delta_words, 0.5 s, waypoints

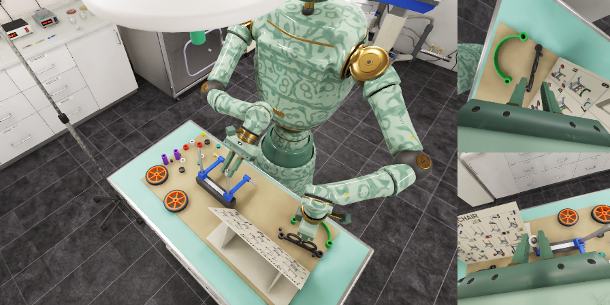R -21 729 497, -50 69 -53, -73 0 69, 19. L 231 830 328, 6 100 -4, -47 -1 -88, 30. Base. Camera 958, -2 78 62, 100 2 0

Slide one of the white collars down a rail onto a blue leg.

R left 1 down 92 near 2 tipaway 0 close 19 L right 0
